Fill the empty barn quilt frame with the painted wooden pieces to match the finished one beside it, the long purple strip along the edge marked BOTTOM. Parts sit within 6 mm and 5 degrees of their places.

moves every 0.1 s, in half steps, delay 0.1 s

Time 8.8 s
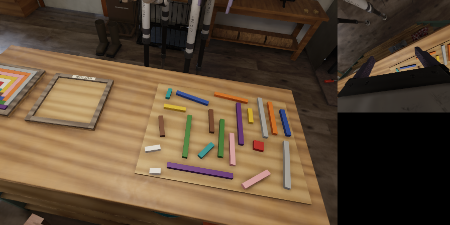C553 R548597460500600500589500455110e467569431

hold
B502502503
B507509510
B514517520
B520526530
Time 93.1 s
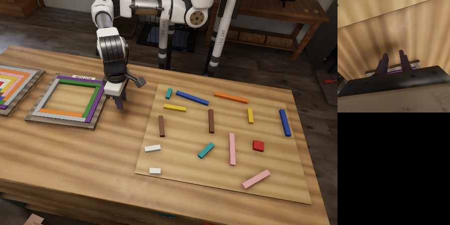C553 R469645365499600500483500401030e442596451

R614500509501502498500
R614502509501502498500e510500457
R614502509501504498500e514500448
R614502509e518496443
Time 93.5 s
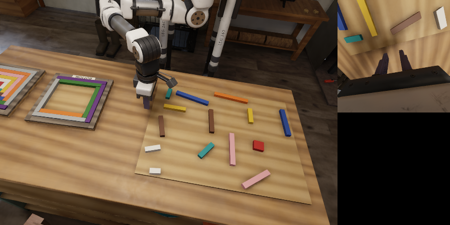C553 R493645367499600500481500402030e445595442

R613500511e524490436
R613500511500502500500e527490433
R613502512500504500500
R614502515501504498500
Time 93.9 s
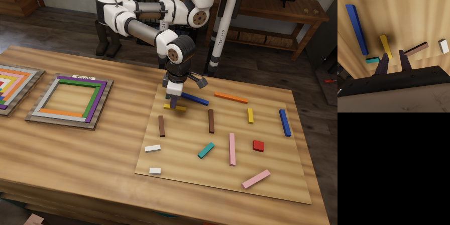C553 R516645370499600500479500402030e450592428

R613500519
R613500521501502498500
R611502525500504500500
R608502530
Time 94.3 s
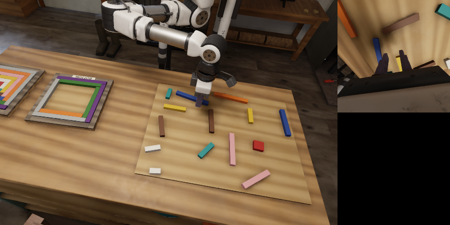C553 R540645374500600500477500403030e461589413

R606502538501502498500
R600502552501502498500
R591506562501504498500
R576516563e556500453
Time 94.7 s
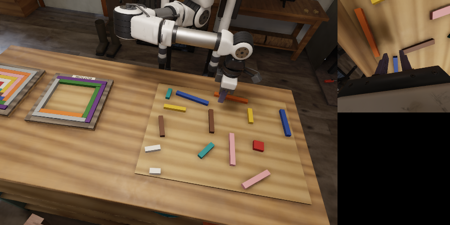C553 R562646383499600500475500403030e474586400

R562528554
R540534536500502500500
R520532518
R505518505
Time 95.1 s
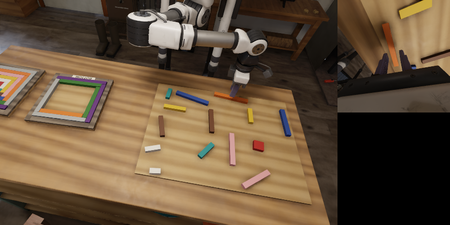C553 R573651393499600500473500404030e482587393

R499506502
R500500500
hold
hold
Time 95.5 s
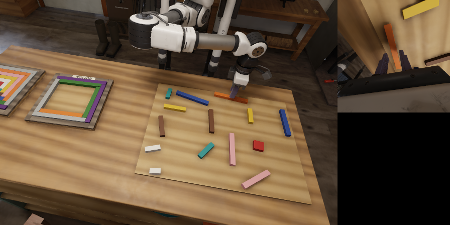C553 R573653393500600500473500404030e482588393

hold
R500508500
R499516498
R499518498
R501516498
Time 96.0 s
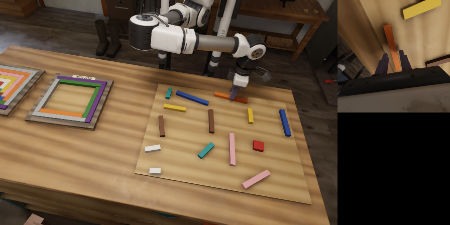C553 R573656393500600500473500404030e482589393

R500514500
R500512500
hold
hold
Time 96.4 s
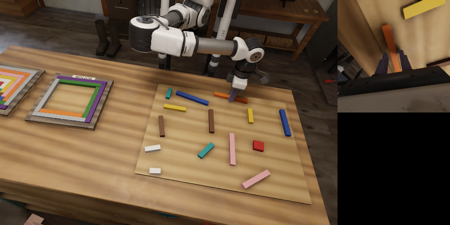C553 R573658393500600500473500404030e482590392

hold
R500500500500500500478
hold
hold
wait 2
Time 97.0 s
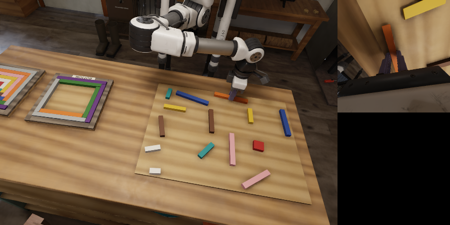C553 R573658393500600500473500404016e482590392

hold
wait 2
R500482500
R496464499
R477450487498506499500
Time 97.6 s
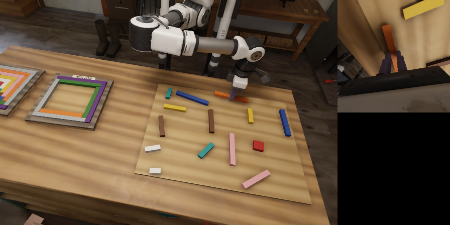C553 R573654393500600500473500404016e482588393

R452446472498514499500
R427456457501520498500
R409474448501524498500
R398490447500524500500
